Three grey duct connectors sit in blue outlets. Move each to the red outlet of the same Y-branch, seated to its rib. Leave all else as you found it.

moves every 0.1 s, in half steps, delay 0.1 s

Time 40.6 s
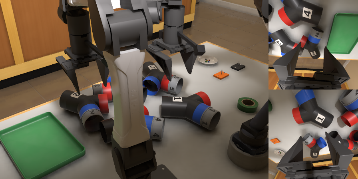C532 R537608440503600500416503445075 L473606415501600498416500446075

hold
R498500496502496504500 L494504506499494498500
R493498490507492508500 L484508513500486496500
R483496482514482517500 L466516530499472494500
R471490468522472532500 L446522547499456489500
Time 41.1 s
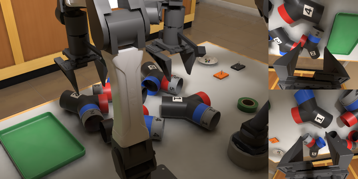C532 R536609439498600504420501440075 L470607418504600498422502438075

R463488456527464542500 L434528558498446488500
R456486449534460550500 L432532559499442485500
R454488443536462554500 L445528550498450488500
R453486441534464554500 L458522536497462490500
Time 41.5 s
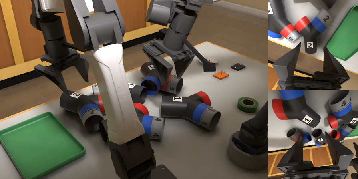C532 R527607428463591520439492421075 L458613429513599500450507414075

R455486447530468552500 L476512522498478492500
R461484453526474548500
R471486463518482538500 L496504502
R481488474512488526500
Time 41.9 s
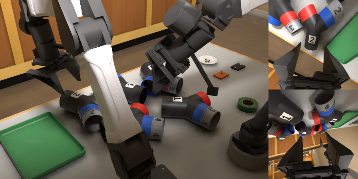C532 R519605419433570524458490410075 L455614432516599501458507410075

R490492485506494515500
hold
R500496500
hold
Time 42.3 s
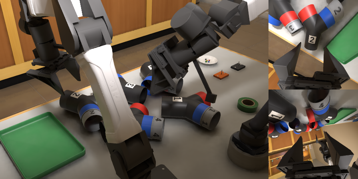C532 R517604417428566524460490409075 L455614432515599501458507410075

hold
L500510500
L504522503499498498500
L506536503498498496500
L510548506
L511554508498500496500
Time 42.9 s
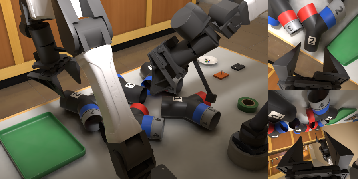C532 R517604417428566524460490409075 L455619432516599501458507409075

L511554508
L507552508
L506550506
L505544504
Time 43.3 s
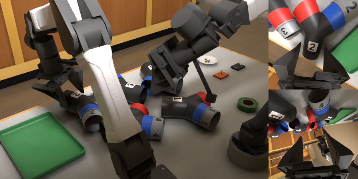C532 R517604417428566524460490409075 L456628434517599500458507409075

L506532503
L505520504
hold
hold
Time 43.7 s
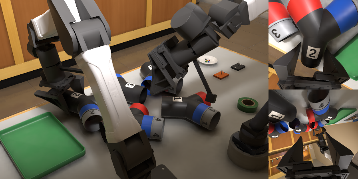C532 R517604417428566524460490409075 L457633434517599500458507409075

hold
L505506502499500498460
L505506502499500498460
L504506503500500500460
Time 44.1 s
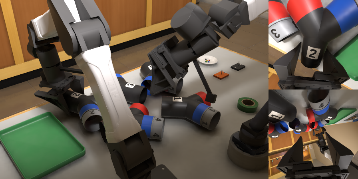C532 R517604417428566524460490409075 L457633434517599500458507409064

L504506503500500500490
L504506500499500498490
L504506500499500498490
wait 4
R494494497 L503496501
R485496492 L503482501
R469496489 L505458504
R461500487 L502436504
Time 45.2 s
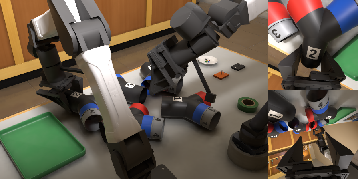C532 R516604416428565524461490409075 L457632434517599499458507409060

R463502486 L506420499503492501500
R472502490 L515414490503482501500
R484502495 L530424479503468501500
L537442471504454500500
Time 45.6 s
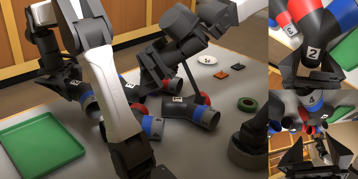C532 R509604414428565524461489409075 L458618433516599501466507406060

L544460460504440498500
L549472456505430497500
L548480458505434497500
L545484465504442495500
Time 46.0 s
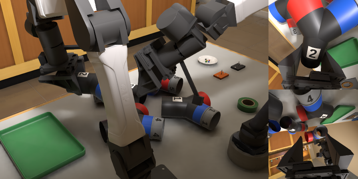C532 R508604413428565524461489409075 L466611426513599511507510401060

L532488476504458495500
L523490483504472495500
L511494492503486496500
hold
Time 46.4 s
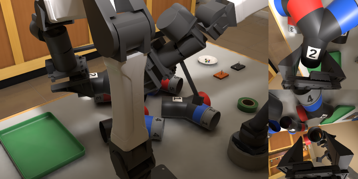C532 R508604413428565524461489409075 L472610421512598516532511406060

L504496500
hold
R497502499
R489502506503502501500
R480504509503504501500
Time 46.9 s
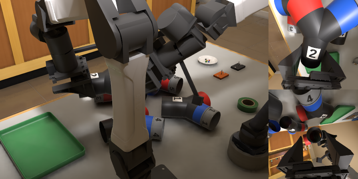C532 R508604414428565524460490409075 L472610421512598516533511406060

R469510510501504502500
R464514513499504503500
R463516515499502503500
R465514514
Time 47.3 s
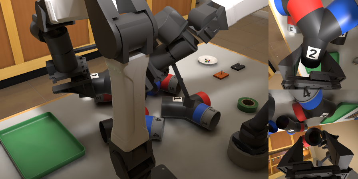C532 R502606416427564526458489410075 L472610421512598516533511406060

R473510508499500503500
R480506504
hold
hold
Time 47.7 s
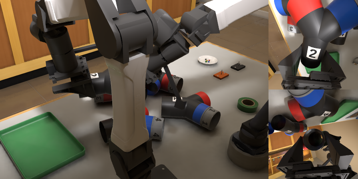C532 R498608417427563526458489410075 L472610421512598516533511406060

R496500500
hold
R496502500500500500460
R496502500500498500460
R495500503500500500460
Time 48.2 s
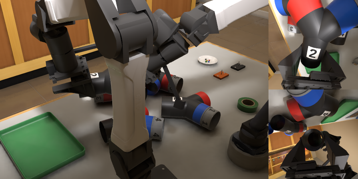C532 R499608417427564526458489410059 L472610421512598516533511406060

R494500501498500501490
R494498501499500503490
R494498501499500503490
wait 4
R512510493499496494500 L483498514507496508500
R528524485500492484500 L461498528511492517500
R545538483500490475500 L436494541517488527500
R560548477501488468500 L416488554523484535500
R571552475509484461500 L403486561526482540500
R579554473518484454500 L393484567530480543500
R582552474528482451500 L392484565
